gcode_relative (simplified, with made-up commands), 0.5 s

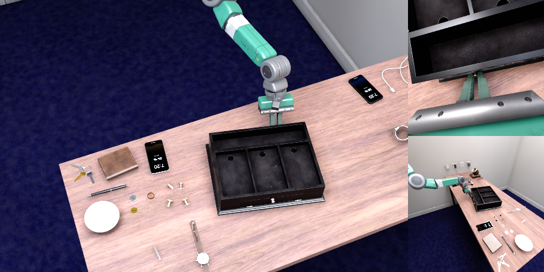R 543 -114 785, 40 -9 -91, -23 -97 -1, 10. Base. Camera 1477 -726 2254, -55 21 -81, 36 93 -1

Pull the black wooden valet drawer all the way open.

G91 G1 X-34.8 Y8.2 Z-4.9 A0.1 B0.2 C0.0 S0.0
